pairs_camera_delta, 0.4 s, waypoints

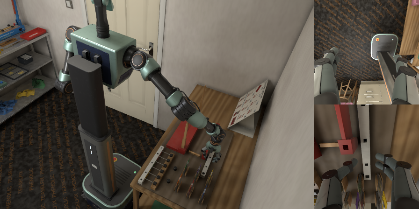R 332 335 1524, -5 75 66, 89 33 -31, 42, tips 0 -30 146, 12 29 147, -12 29 147. L -418 -146 1861, -9 73 68, 81 45 -38, 126, tips 0 75 145, 12 -74 147, -12 -74 147. Base. Camera 1329, 5 -75 -66

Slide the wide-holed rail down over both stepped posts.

R: position x=-5 y=+39 z=+38 rotation rx=-0.3 ry=+0.1 rz=+0.5 thumb thumb_x=+0 thumb_y=+0 thumb_z=+0 index index_x=+0 index_y=+0 index_z=+0 middle middle_x=+0 middle_y=+0 middle_z=+0 | L: position x=+0 y=+0 z=+0 | base forward=+0 left=+0 turn_left=+0.0
